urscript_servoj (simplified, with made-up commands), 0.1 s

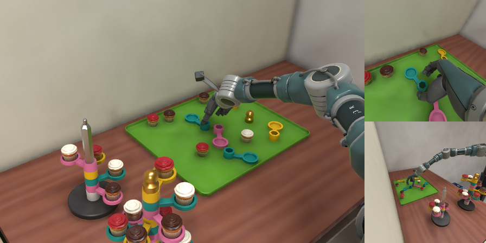R joints 74 75 -105 50 65 -33 99, 506 -751 51, 40 0 -91, 2 -100 0, 52, tips 15 14 124, 24 80 126, 7 81 126, -10 40 66, -22 39 59. Torso joints 696. Base. Camera 228 339 778, 26 -79 -56, -94 -34 4
servoj([1.2896, 1.3013, -1.8348, 0.8674, 1.1296, -0.5783, 1.7275])
rq_move(118)
set_thumb([0.015, 0.014, 0.124])
set_index([0.024, 0.080, 0.126])
set_middle([0.007, 0.081, 0.126])
set_ring([-0.010, 0.040, 0.066])
set_little([-0.022, 0.039, 0.059])
set_torso([0.696])
set_base([0.000, 0.000, 0.0000])

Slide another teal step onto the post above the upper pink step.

servoj([1.2802, 1.2952, -1.8356, 0.8592, 1.1330, -0.5710, 1.7299])
rq_move(123)
set_thumb([0.015, 0.016, 0.124])
set_index([0.024, 0.078, 0.126])
set_middle([0.007, 0.078, 0.126])
set_little([-0.021, 0.039, 0.059])
set_base([0.000, 0.000, -0.0001])
